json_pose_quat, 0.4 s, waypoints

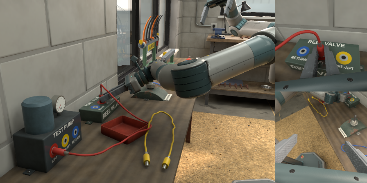R 453 -6 390, -15 72 -68, 94 -11 -33, 128. L 643 595 70, 64 60 -48, 68 -73 1, 17. Camera -133 1295 438, 61 -73 -31, -77 -64 1
{"right": {"position": [0.453, -0.006, 0.390], "rotation": [0.360, -0.726, -0.560, -0.173], "gripper": 0.128}, "left": {"position": [0.643, 0.595, 0.070], "rotation": [0.186, -0.798, -0.318, -0.477], "gripper": 0.017}}

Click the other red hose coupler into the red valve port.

{"right": {"position": [0.456, -0.003, 0.389]}, "left": {"position": [0.644, 0.595, 0.073], "rotation": [0.183, -0.807, -0.315, -0.465], "gripper": 0.000}}
